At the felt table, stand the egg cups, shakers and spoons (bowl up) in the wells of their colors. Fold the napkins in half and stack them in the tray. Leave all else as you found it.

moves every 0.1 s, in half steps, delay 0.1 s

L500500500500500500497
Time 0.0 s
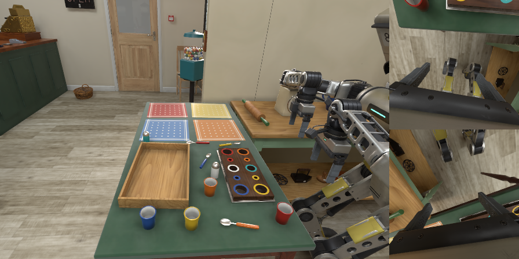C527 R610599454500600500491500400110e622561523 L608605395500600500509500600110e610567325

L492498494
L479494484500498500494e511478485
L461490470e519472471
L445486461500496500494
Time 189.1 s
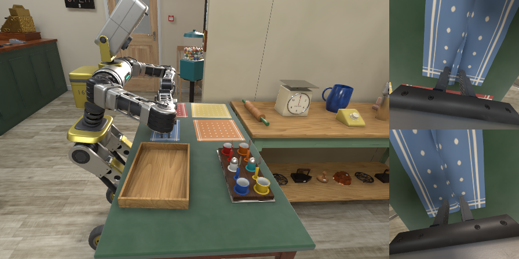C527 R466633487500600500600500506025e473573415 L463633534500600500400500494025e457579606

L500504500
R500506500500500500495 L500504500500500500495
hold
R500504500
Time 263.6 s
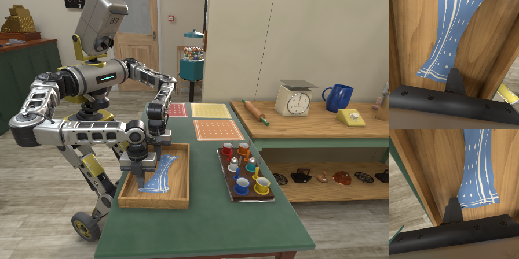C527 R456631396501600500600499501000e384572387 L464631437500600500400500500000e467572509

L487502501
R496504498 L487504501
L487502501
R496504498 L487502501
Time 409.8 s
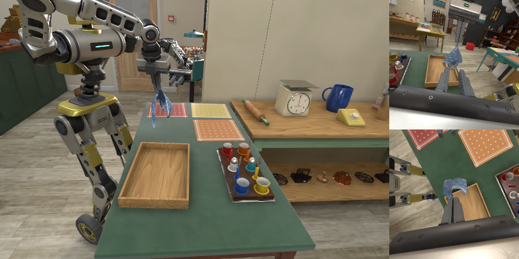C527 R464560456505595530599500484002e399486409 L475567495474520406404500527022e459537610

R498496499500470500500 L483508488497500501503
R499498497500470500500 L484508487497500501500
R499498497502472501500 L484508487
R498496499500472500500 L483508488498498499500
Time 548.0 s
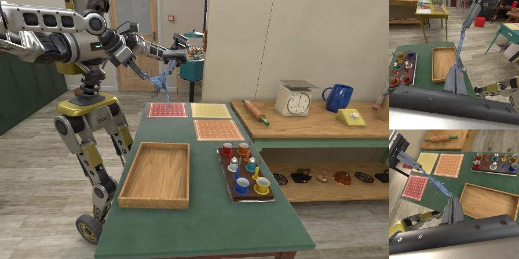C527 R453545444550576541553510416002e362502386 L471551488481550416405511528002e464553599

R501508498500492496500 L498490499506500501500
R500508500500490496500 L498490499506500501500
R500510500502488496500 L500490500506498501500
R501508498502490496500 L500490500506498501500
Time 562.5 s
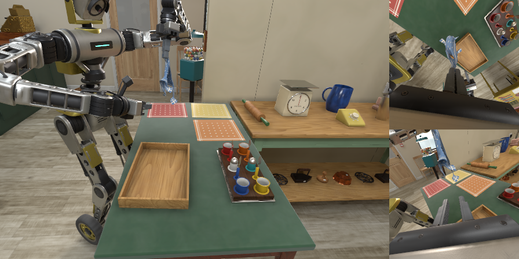C527 R454573444541531586590500457025e364536383 L467535485492595470557480421002e483518564

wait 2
R503500503501500494500
R505500509499502487500
R506500516498504480500
R507498518496506474500
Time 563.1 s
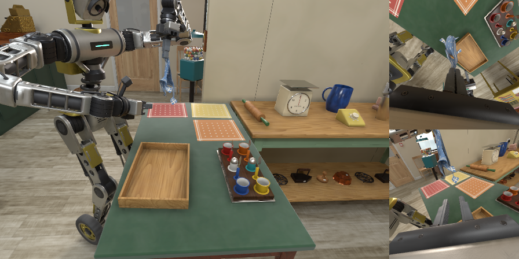C527 R455573446544528585590494456025e364537383 L467535485492595470557480421002e483518564

R509498519496506470500
R509498519496506470500e497518503
R508498521498506471500 Le498494504
R508498521498506469500
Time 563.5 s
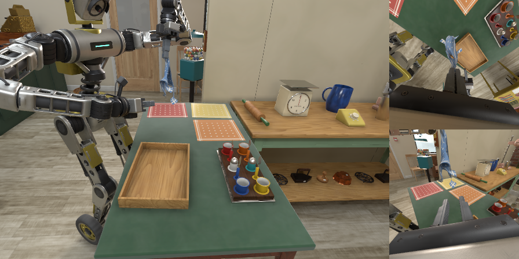C527 R457573450553521582584473453025e362541383 L467535485492595470557480421002e483518564

R508498521496506468500
R508498521496506470500
R508498521496508470500
R508498521496508468500
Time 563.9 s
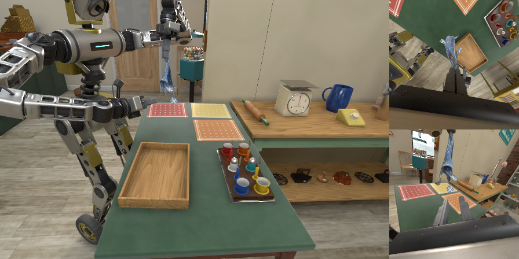C527 R459572454560510579573454450025e361548385 L467535485492595470557480421002e482517565

R508498521496506468500
R508498521498506471500
R508498521498506471500
R506496520496506468500e493562532
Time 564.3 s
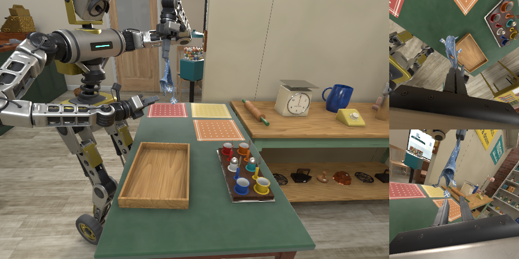C527 R461572459565497576558437448025e360559388 L467535485492595470557480421002e482517565

R506496520496506468500e491568540
R506498520496506470500e492566544
R506498520498506471500e495562548
R508496523498506471500e497560551
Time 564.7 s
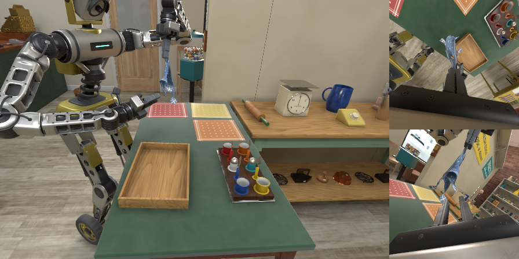C527 R462571463566484574540424448025e359572396 L467535485492595470557480421002e482517565

R515492531497506477500e512552549
R527488538498504484500e527542544
R534488541500502491500e537530536
R534486541499500497497e540522528
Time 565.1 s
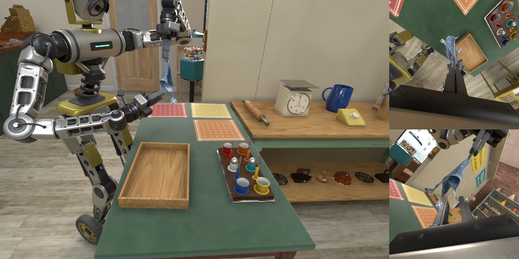C527 R466569470565475572525418448025e361583407 L467535485492595470557480421002e482517565

R532488536e538516523
R527490529e532512521
R521492522e523508517
R515494515
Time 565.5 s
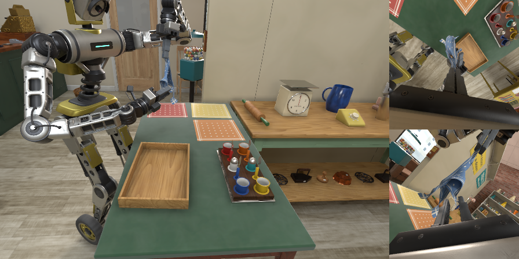C527 R473567478565475572525418449022e369587412 L467535485492595470557480421002e482517565

R508498508
hold
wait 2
R500498500500500500478
hold
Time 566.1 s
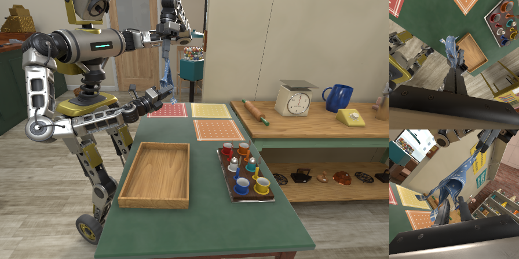C527 R474566479565475572525418449022e372588414 L467535485492595470557480421002e482517565

hold
hold
hold
hold
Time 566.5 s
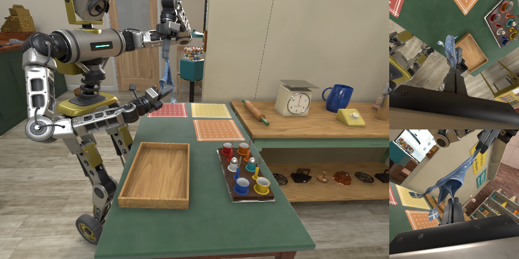C527 R474566479565475572525418449002e372588414 L467535485492595470557480421002e482517565

hold
hold
hold
hold
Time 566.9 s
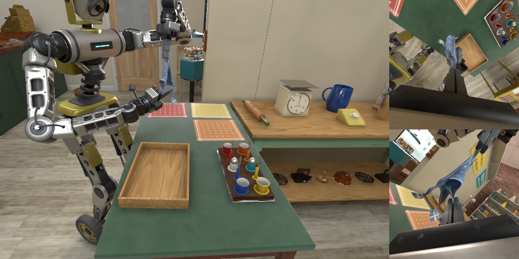C527 R474566479565475572525418449002e372588414 L467535485492595470557480421002e482517565

R498502495 L499502502498500499500
R497502492499498502500e494502499
R496502489 L499502502496502500500
R496502489497496501500 L499502502
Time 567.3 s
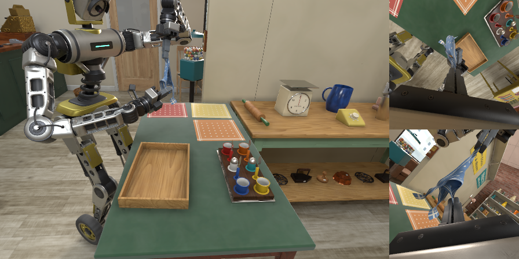C527 R474566478565476572526418449002e371588413 L467536486493595469557479421002e482518565

R496504489 L500504504498502499500
R496504489497498501500 L499502502496502498500
R496504489497498503500 L499502502496502498500
R498502490 L499502502496502498500
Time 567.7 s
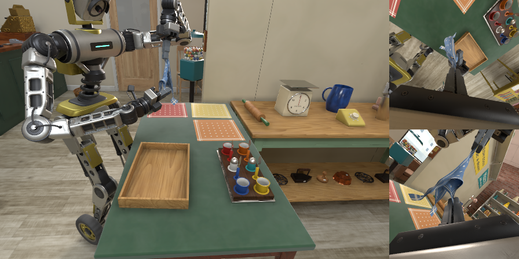C527 R473567476563477574528417451002e370587412 L467536486493594467556476420002e482519567

R498502490497496501500 L501502503
R496502489 L500504504497502501500
R496502489497496501500 L498504504496504500500
R496502489
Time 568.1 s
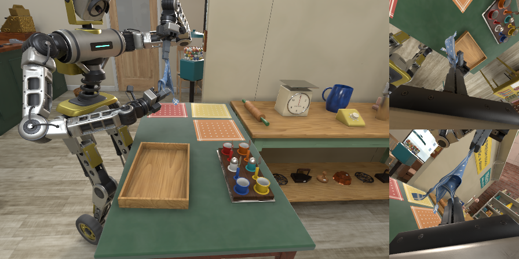C527 R472568474562479576530417453002e370585410 L467537487493593465554474420002e482520569

R496502489499498502500 L499502502496502498500
R497504488498498504500 L499502502
R496502489497496503500 L498502504496502498500
R498502490 L499504502
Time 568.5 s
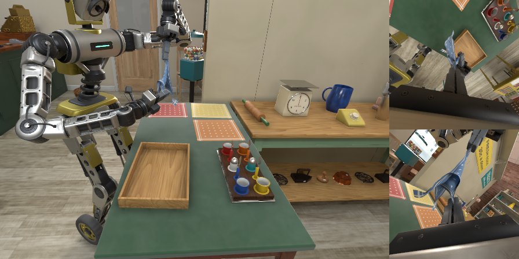C527 R471568471561481577532417455002e369584408 L467537487493592463553472420002e482521570

R498504490497498501500 L501504503496502500500
R496504489497498501500 L501502503496502500500
R496502489497496501500 L498502504496502498500
R496502489497496501500 L498502504498502499500
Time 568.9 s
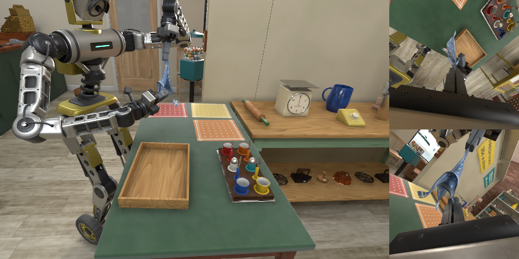C527 R471569469559483579533416457002e369582406 L467538488492591460551469420002e482522572

R497502488497498501500 L499502502498502499500
R496502489497498501500 L499502502496502498500
R498502490497496503500 L499504502496502498500
R498504490 L500504504496502500500
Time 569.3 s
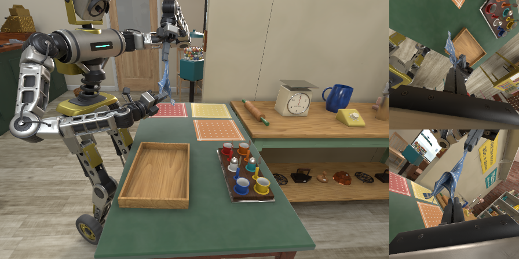C527 R470569467558485580535416459002e368581405 L467538488493591459549467419002e481523574

R496504489497498501500 L501502503496504500500
R496502489497498501500 L499502502
R496502489499496502500 L499502502496502498500
R496504489499496502500 L498502504496502498500
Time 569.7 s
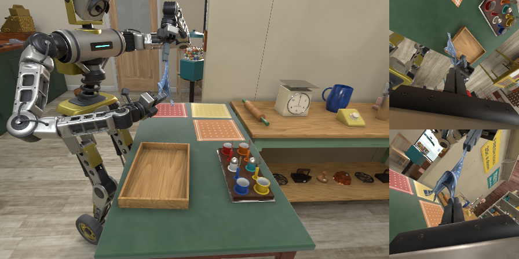C527 R469570465557487582537415461002e368579403 L467539489492590456548465419002e481524576

R496502489497498503500 L500502504496502498500
R496502489497498503500 L499502502496502498500
R496504489497496501500 L499504502496502498500
R498504490497496501500 L499504502496502498500
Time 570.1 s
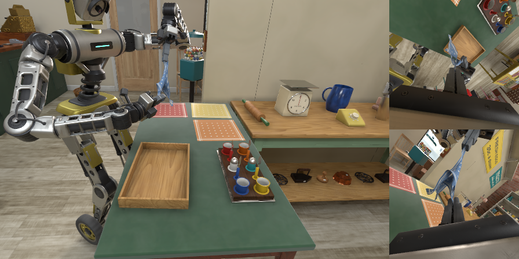C527 R468570462555490583539415464002e367578402 L466540490492589454546462419002e480525578

R498502490 L501502503496502500500
R496502489497498501500 L500502504
R496502489497496501500 L498502504498502499500
R497502488497496503500 L499502502496504498500
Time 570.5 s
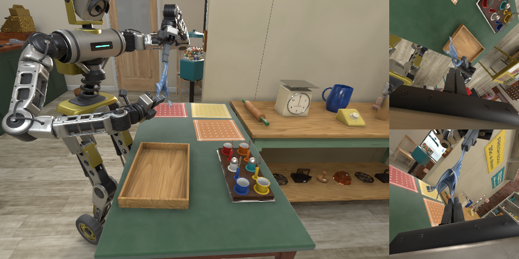C527 R467571460553491584540415466002e367577401 L466540490492587452545460420002e480526580

R496504489 L499504502
R496504489497498501500 L498504504496502498500
R496502489497496501500 L499502502496502498500
R496502489 L501502503496502500500
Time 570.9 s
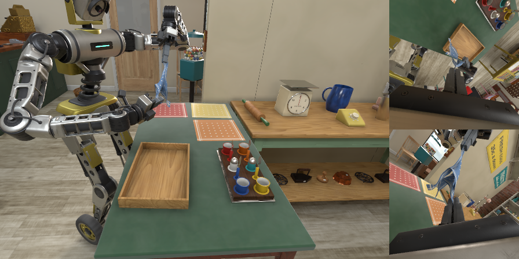C527 R467571458552493585542415468002e367576400 L466541491491586450543458420002e479527581

R496504489498498504500 L499502502496502500500
R496504489497498503500 L498502504496502498500
R496502489497496501500 L498502504496502498500
R498502490497496501500 L501502503496502498500
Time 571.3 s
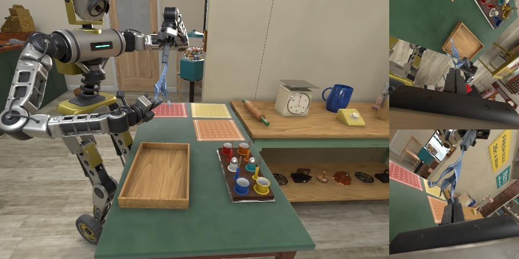C527 R466572455550496586544415470002e367574398 L466541491491585448541456420002e478529583

R498502490 L501502503496504498500
R496504489497498501500 L499504502
R496504489497496501500 L498504504497502501500
R497502488497496503500 L498502504496502500500
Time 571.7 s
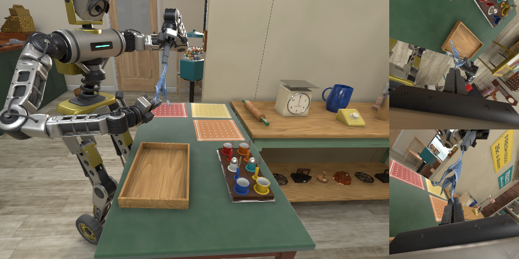C527 R465573453548497588545415473002e367573398 L466542492491584446539453421002e478530585

R497502488 L500502504496502498500
R496502489497498501500 L499502502496502498500
R496504489497496501500 L499502502496502498500
L499502502498502499500
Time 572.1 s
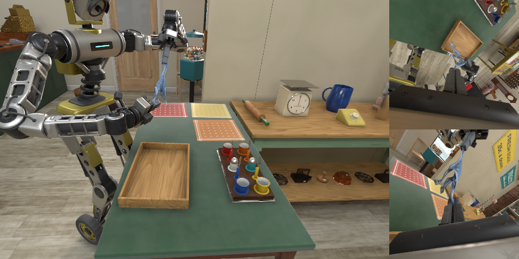C527 R464573451546500589547415475002e367572397 L466543492490582444538451421002e477531587

hold
R500500500
hold
hold
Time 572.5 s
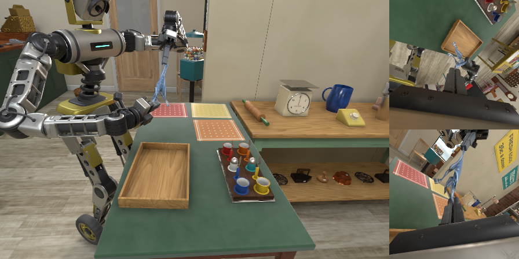C527 R464573450545500589547415476002e367572397 L465543493490582444537451421002e476531588

hold
hold
hold
hold
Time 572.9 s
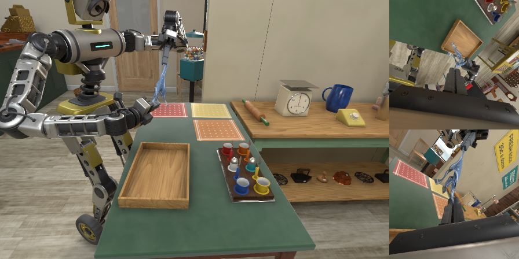C527 R464573450545500589547415476002e367572397 L466543493490582444537451421002e476531588

hold
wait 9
R500500500498500499500 L502500501499498502500
R500500500497502497500 L502500501500494504500
R500500500498502495500 L500500500500492504500
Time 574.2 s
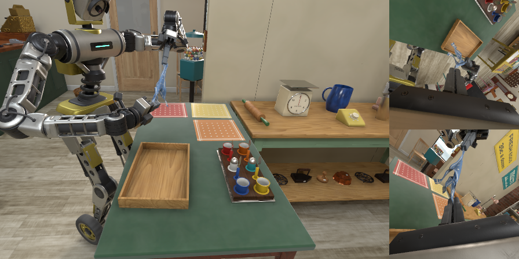C527 R464573450545501589547415477002e367572397 L466543493490582444538451422002e476531588

R498500499496502494500 L498500499501490507500
R500500500495502491500 L500500500501488507500
R500500500495502491500 L500498500500486509500
R500500500495502491500 L500498500502486510500
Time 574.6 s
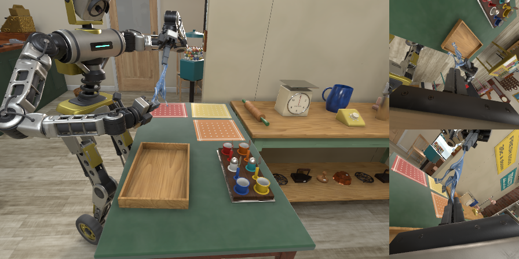C527 R464573450547501588542412478002e366572397 L466543493490582444546453424002e476531588

R501500498494502489500 L500500500502486510500
R501500498494502489500 L500500500502484512500
R500500500494504489500 L502500501502482512500
R499500502492504488500 L502500501503480514500
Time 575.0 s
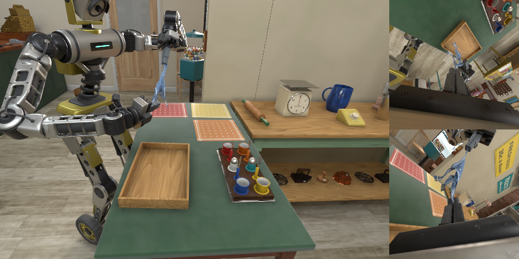C527 R464573450548500587535408481002e365573397 L466543492490582443557458429002e476530588

R498500499492504488500 L500500500503480514500
R501500498493504486500 L500500500503478514500
R500500500491504485500 L500500500503478514500
R499500502491502485500 L500500500503478514500
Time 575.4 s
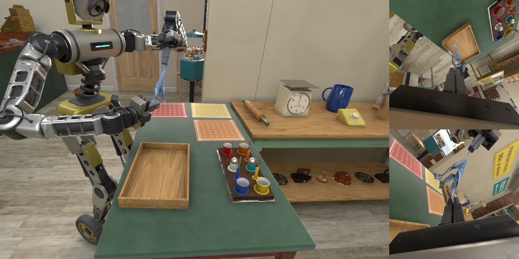C527 R464573450551500586526405485002e364574398 L466543492490582443571466438002e476530588

R500500500491504485500 L499500502503478514500
R500500500491504485500 L499500502504478517500
R500500500489504484500 L500500500504478517500
R500500500489504484500e493512510 L500500500504476517500
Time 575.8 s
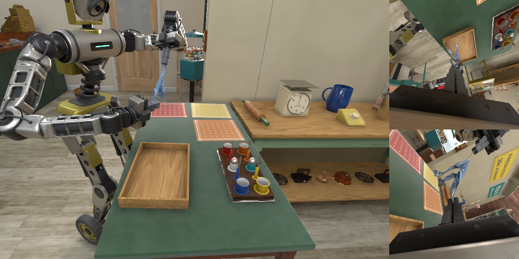C527 R464573450554500584515402491002e363575399 L466543493490582443584476451002e476530589

R500500500491504485500 L500500500502476516500
R498500499490504487500e494516515 L500498500503478514500
R500500500490504487500 L500500500503478514500
R500500500492504488500 L500500500503480514500e498486506
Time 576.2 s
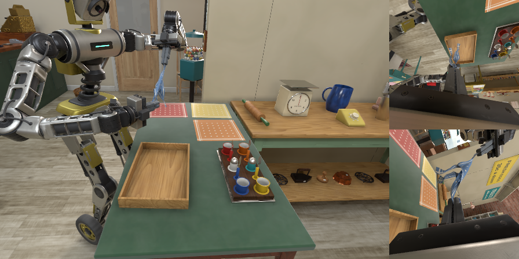C527 R464573450556501583504400498002e361578401 L466543493490582443593488465002e476529589

R500500500493502491500e496510509 L498500499502486512500e492464514
R500500500493502491500 L498500499502488510500e483432525
R500500500493502491500e497516512 L500500500502486510500e473412527
R500500500493502491500e498518519 L502498501502484510500e467408525
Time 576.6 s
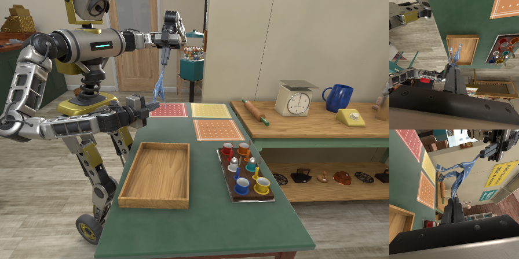C527 R464573450558501581496400504002e360580403 L465543492489582444597497476002e474521592

R500500500493502491500e498522525 L501498503502484510500e466416518
R500500500493502491500e500526530 L499500502502484512500e465422511
R500500500491504490500e500530535 L499500502502482512500e463426504
R500500500491504490500e503530538 L502500501503482512500e466434498
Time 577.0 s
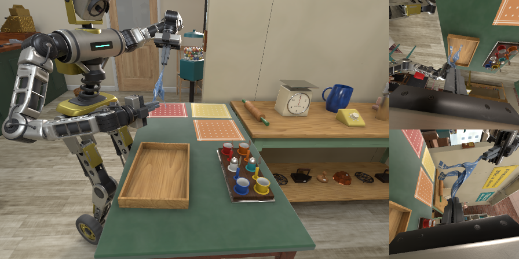C527 R464573450559500580489401509002e360585408 L465543492489582443599505488002e467503595

R500500500493504491500e504530541 L502500501504484511500e470444494
R500500500493502491500e507528544 L502500501502486510500e475454493
R500500500493502491500e511528546 L499500502502486510500e476460494
R500500500494502493500e513526549 L499500502502488510500e479466493
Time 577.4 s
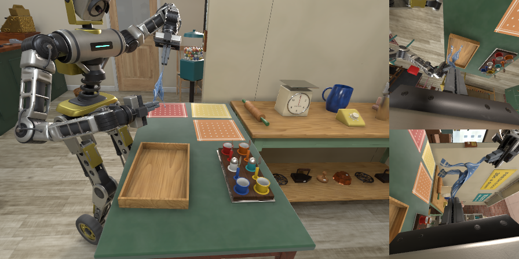C527 R464573450562500579482403514002e361591417 L466543492490582443599513500002e461491595

R500500500494502493500e517526551 L500500500501488507500
R500500500494502493500e520522554 L500500500502490505500e487478494
Re523520553 L500502500502492505500
Le493488497
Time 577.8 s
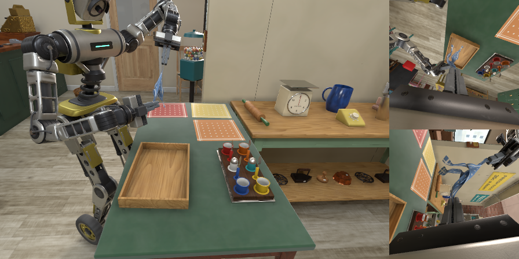C527 R464573450563500578477404519002e364597428 L466543493490582444598519509002e457485593

R500500500498500499500e507504514 L502500501
R501500498
hold
hold
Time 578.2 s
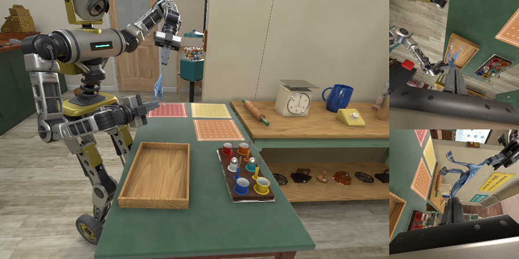C527 R464573450563501578477405520002e367598433 L466543493490582444598519511002e456483593

hold
hold
hold
hold
